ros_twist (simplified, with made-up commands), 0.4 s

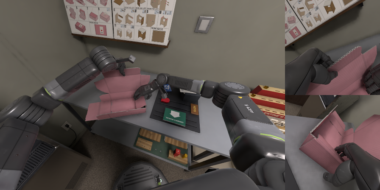R 546 -128 846, 24 3 -97, 3 100 4, 78, tips 20 19 124, 18 113 121, 3 112 124, -13 108 121, -28 104 102. L 585 -11 1054, 22 -16 -96, -95 17 -25, 0, tips 15 -40 124, 21 -53 124, 4 -52 124, -13 -49 121, -27 -50 108. Base. Head -12 44. Camera 92 -18 1381, 67 -15 -73, -21 -98 1

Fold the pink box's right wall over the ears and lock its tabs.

right_twist: {linear: {x: 0.002, y: 0.006, z: 0.033}, angular: {x: 0.00, y: 0.03, z: 0.00}}
right_gripper: {position: 0.072}
right_thumb: {thumb_x: 0.000, thumb_y: 0.000, thumb_z: 0.000}
right_index: {index_x: 0.000, index_y: 0.000, index_z: 0.000}
right_middle: {middle_x: 0.000, middle_y: 0.000, middle_z: 0.000}
right_ring: {ring_x: 0.000, ring_y: 0.000, ring_z: 0.000}
right_little: {little_x: 0.000, little_y: 0.000, little_z: 0.000}
left_twist: {linear: {x: 0.001, y: -0.001, z: 0.002}, angular: {x: 0.00, y: -0.01, z: 0.01}}
left_gripper: {position: 0.000}
left_thumb: {thumb_x: 0.000, thumb_y: 0.000, thumb_z: 0.000}
left_index: {index_x: 0.000, index_y: 0.000, index_z: 0.000}
left_middle: {middle_x: 0.000, middle_y: 0.000, middle_z: 0.000}
left_ring: {ring_x: 0.000, ring_y: 0.000, ring_z: 0.000}
left_little: {little_x: 0.000, little_y: 0.000, little_z: 0.000}
cmd_vel: {linear: {x: 0.000, y: 0.000}, angular: {z: 0.000}}
head: {pan: 0.00, tilt: 0.00}
